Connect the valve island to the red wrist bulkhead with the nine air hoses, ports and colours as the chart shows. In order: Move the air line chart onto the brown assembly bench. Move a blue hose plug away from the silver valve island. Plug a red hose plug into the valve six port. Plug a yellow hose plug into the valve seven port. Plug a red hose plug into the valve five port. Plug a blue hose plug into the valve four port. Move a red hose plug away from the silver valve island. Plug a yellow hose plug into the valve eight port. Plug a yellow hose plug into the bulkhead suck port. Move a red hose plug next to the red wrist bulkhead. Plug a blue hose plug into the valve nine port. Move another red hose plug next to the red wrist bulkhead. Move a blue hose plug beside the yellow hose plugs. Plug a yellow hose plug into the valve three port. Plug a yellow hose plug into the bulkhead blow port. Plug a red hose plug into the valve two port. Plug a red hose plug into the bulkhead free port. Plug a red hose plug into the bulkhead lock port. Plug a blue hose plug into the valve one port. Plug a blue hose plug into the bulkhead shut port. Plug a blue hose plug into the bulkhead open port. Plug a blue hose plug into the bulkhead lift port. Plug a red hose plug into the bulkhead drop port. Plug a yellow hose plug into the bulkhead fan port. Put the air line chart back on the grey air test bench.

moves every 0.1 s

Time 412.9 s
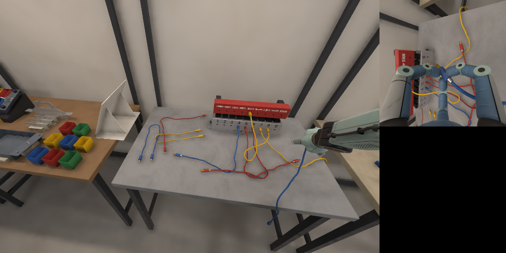C542 R624625362536572559454569445013t500487631i514508632m487508631e568524267

R501508507501494503500
R504507509502495502500
R504508508502495502500
R502508507502495502500
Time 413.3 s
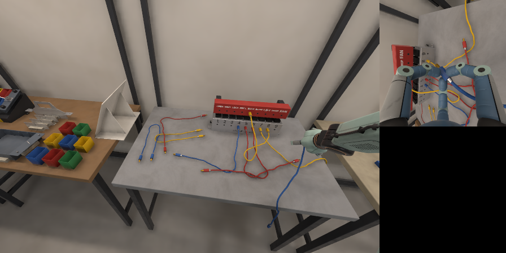C542 R625629365529572563455568442013t500487631i514508631m487508631e571527270

R502507506502496502500
R502508507501496503500
R502509507501495503500
R505518517505490505500
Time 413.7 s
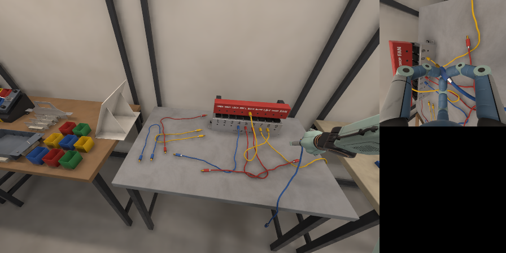C542 R626633369521571567457568441013t500488631i514508631m487508631e575530273

R509529532510484508500
R509537542512483511500i487497492
R504538544513486513500
R502537544512491515500
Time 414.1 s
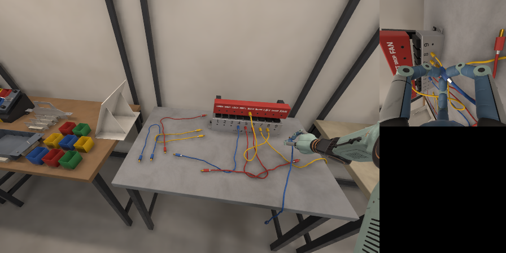C542 R628646385496562579459571442013t500488631i513508631m487508631e590549286

R503536544510494518500m512497492
R505535542507497515500i487498492
R506532538504500509500
R502522530502501504500
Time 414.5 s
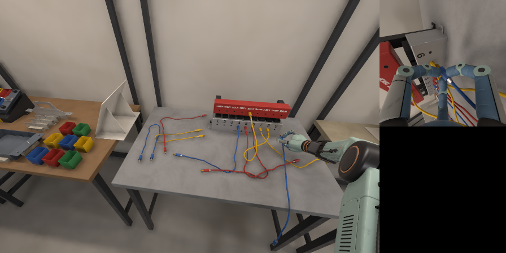C542 R630662404480551584447566447013t500488631i513508631m487508631e599576296

R497513523
R496506514
R499502506i488498493
Rm512497493
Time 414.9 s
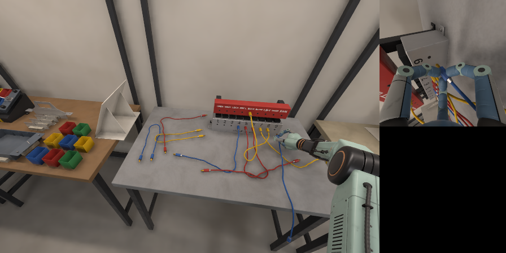C542 R629664409480550584447567447013t500488632i514508631m487508631e599583299

hold
hold
hold
hold
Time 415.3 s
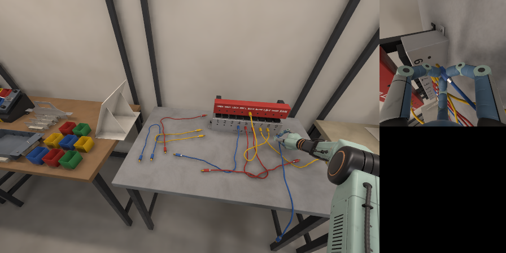C542 R629664410480550584447567448013t500488632i514508632m487508632e599583300

Rm511497493
hold
hold
hold
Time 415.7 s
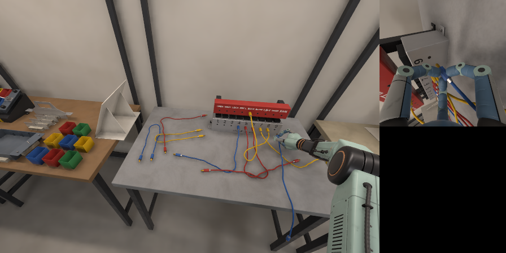C542 R629664410480550584447567448013t500487632i514508632m487508632e599583300

hold
hold
hold
hold
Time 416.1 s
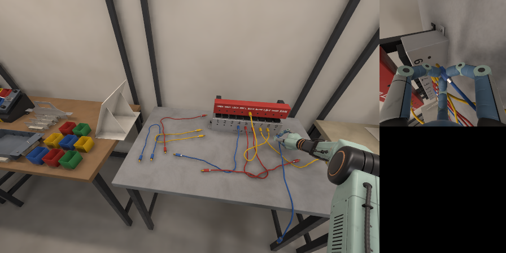C542 R629664410480550584447567448013t500487632i514508632m486508632e599583300

hold
hold
R501499504
R502498507
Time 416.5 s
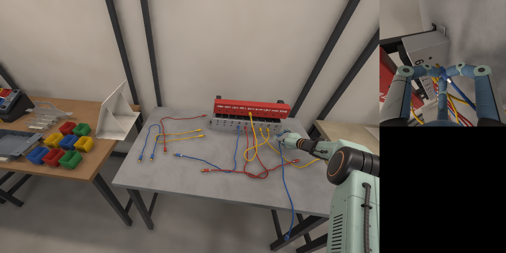C542 R629664411480550584447567448013t500487632i514508632m486508632e599584300

R503499509
R503498509
R503497509
R502497509
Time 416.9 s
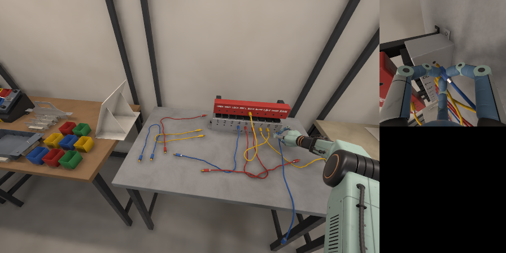C542 R631663414480550584447567448013t500487632i514508632m486508632e599588301

R500499508
R498501506
R497502504
R497501504
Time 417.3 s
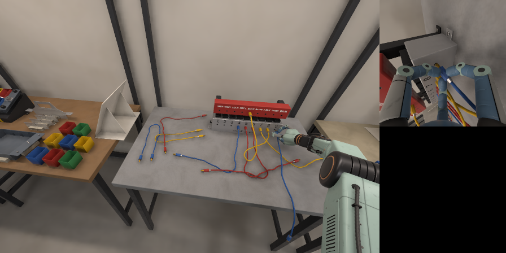C542 R630663417480550584447567448013t500487632i514508632m486508632e598591302

R498501503
R499501502
R500500502
R501500503
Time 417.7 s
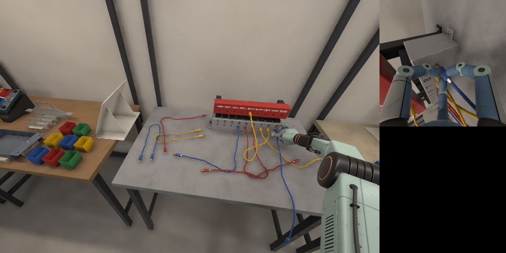C542 R630663418480550584447567448013t500487632i514508632m486508632e598592302

hold
hold
hold
hold
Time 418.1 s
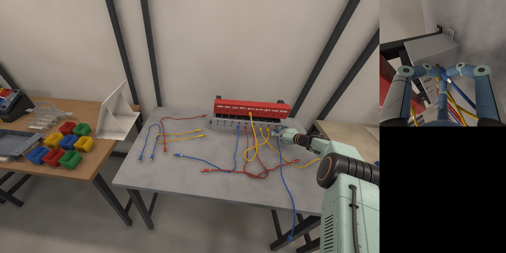C542 R630663419480550584447567448013t500488632i514508632m486508632e598593302

hold
hold
Ri488499493
hold
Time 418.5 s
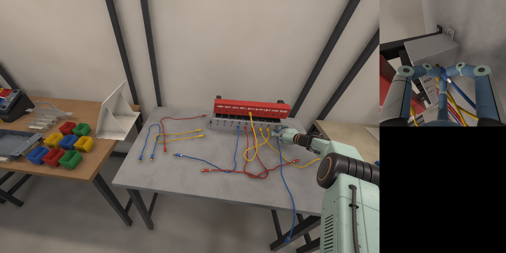C542 R630663419480550584447567448013t500488632i514508632m486508632e598593302

R500500501t500505497i482495488m518494487
R500500502t500507495i480494485m520492484
R500499502502501499500
R499499501506504499500t500505497
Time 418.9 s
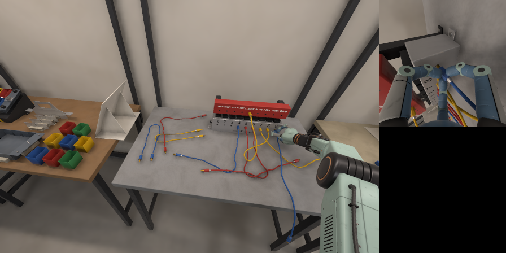C542 R630663419482548586447569450012t500491629i514508632m486508632e598592302

R499498501508505499500i479494484
R499498501508506499500t500502499m520493484
R500498502506505499500t500502500i480494486m520493485
R500499503503502499500t500501500i481494486
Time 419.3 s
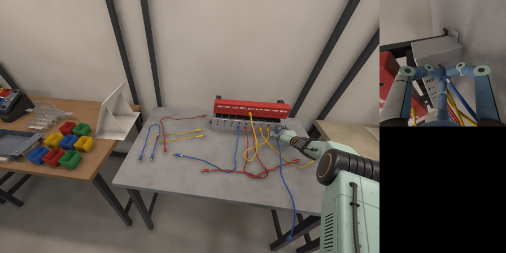C542 R629663419489540591445574461011t500491629i513508632m486508632e596589303

R501499505
R501500506i481495486m519494485
R501500506t500500501m519494486
hold
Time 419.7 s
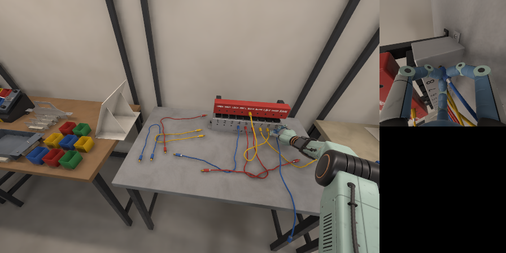C542 R630663420489540591445574461011t500491629i513508632m486508631e596591303

Rt500499502
hold
hold
Rm519495486
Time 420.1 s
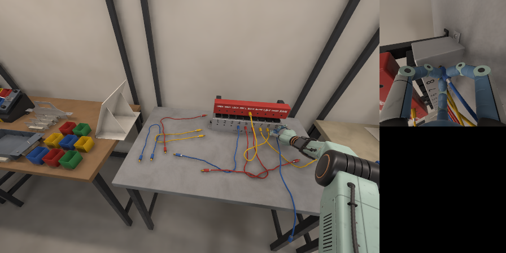C542 R630663420489540591445574461012t500490630i513508632m486508631e596591303

Ri482495487
hold
Rt500499501
Rm519496487
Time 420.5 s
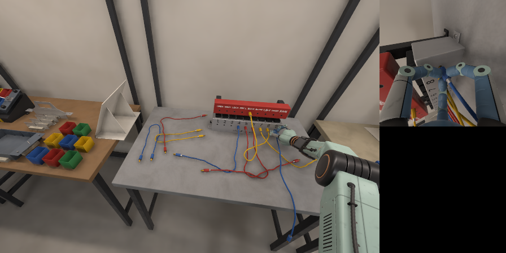C542 R630663420489540591445574461012t500490631i514508631m486508631e596591303

hold
Rt500505495i486491490m514492490
Ri487492490
Rt500500497i492495494m508496494
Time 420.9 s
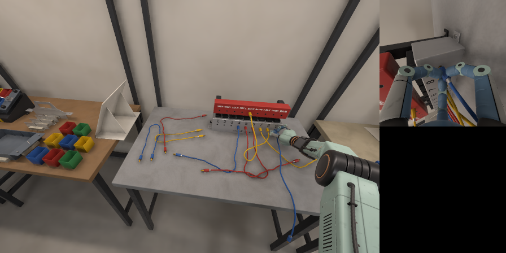C542 R630663421489540591445574461011t500491629i514507631m486507631e596591303

R500500502t500491502i501501499m499501499
R500500502t500487504i506504501m494504501
Rt500488504i507506502m493506502
Ri506505502
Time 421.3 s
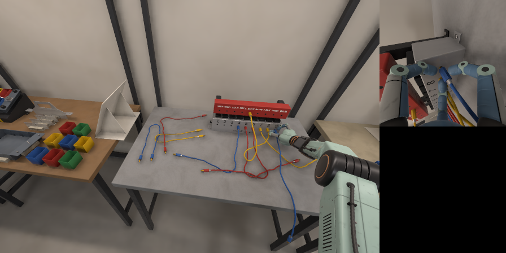C542 R630663421489540591445574461027t500479632i519511632m481511632e596591303

Ri503502501m498502501
Ri501500500
Rt500498501i499499500
Rt500497501
hold
Rt500497502
R500500502
Rt500496502
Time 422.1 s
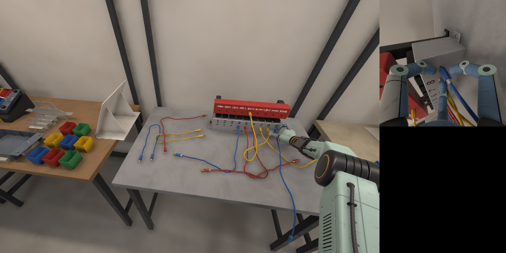C542 R630663421489539591445574462029t500478632i520511633m480512632e596591303

hold
hold
R495503493t500503501i496498500m504498500
R490505484t500504501
R492504487i496498500m504498500
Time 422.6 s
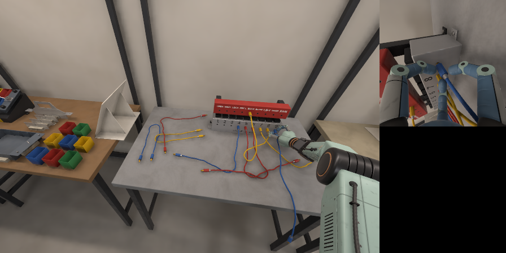C542 R627664417489539591445574462024t500480633i517510633m482510632e596587302

Rt500504499i496498500m504498500
Rt500499499i496497500m504498500
Rt500499499i496497500m504498500
R501501501i496497500m505498500
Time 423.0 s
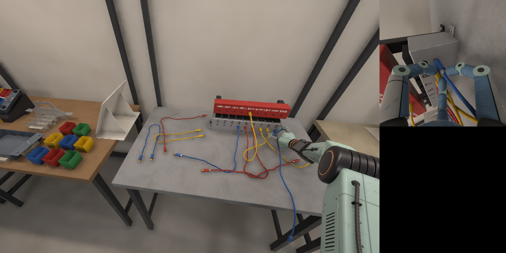C542 R627664416489540591445574461018t500480633i513507633m486507632e596586302

R502500501i495498500m505498500
R504498502i500501500m505498500
R504496503m504498500
R503498506m504497500
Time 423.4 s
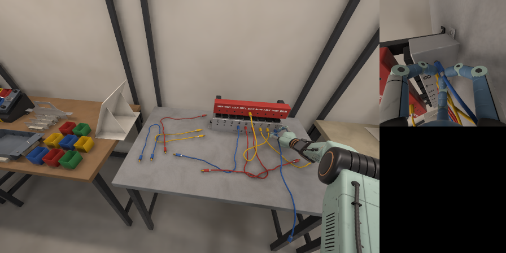C542 R628664417489540591445574461013t500480632i511507633m491505633e596587302

R502500509t500507497i491494494m507496494
R501501510t500504498i493495496m503496497
R500501511t500503499
R499500511t500502499i492495496
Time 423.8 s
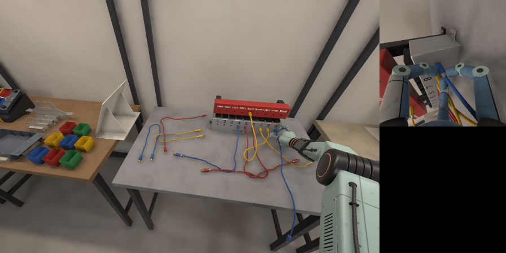C542 R629664419489540591445574461012t500483631i512508632m492507630e596589304

R499498510i492494496m505494498
R501496508t500503499i492493496
R502495507i491493496m507494497
R503496505t500504498i491493495m507494496
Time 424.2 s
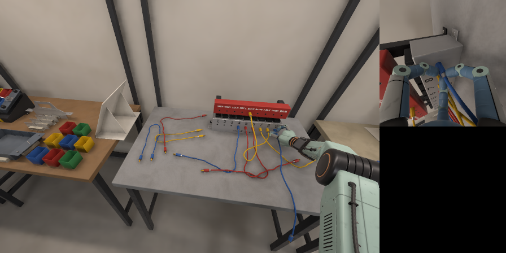C542 R629663419489540591445574461012t500484631i511509632m491507631e596589303

R504497505t500504498i490492494m508493495
R504498505i489490492m509492493
R504500505t500504498m510492493
R503502505i488490491m510491492
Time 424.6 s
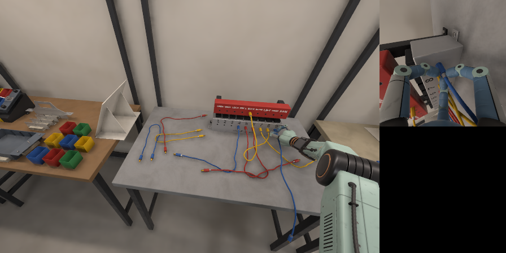C542 R629663420489540591445574461011t500485630i511509633m491508632e597590303

R501503505m511491492
R501501505t500505497i487489490m512490491
R500499505t500506497
R500499502t500507496i486489488m513490490
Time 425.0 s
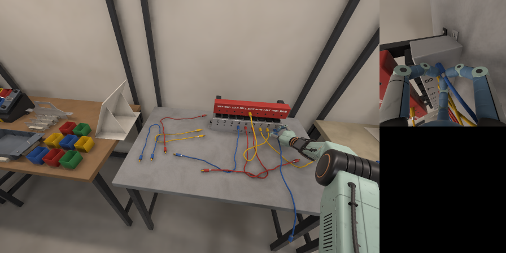C542 R629664420489540591445574461011t500485630i510509633m491508632e596590303

R500499498
R499500496t500508495i485489487m514490488
R499500495t500509494i484489486m515490487
R500500495
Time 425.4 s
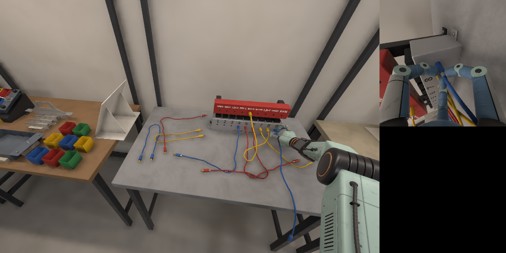C542 R628664418489539591445574461010t500483631i510507633m491505633e596588302

R500499496t500512493i482488484m517490485
Rt500513493i481488483m518490484
Rt500513492i480488482m519489483
Rt500514491i479487480m520489481
Rt500515490i478487479m521488480
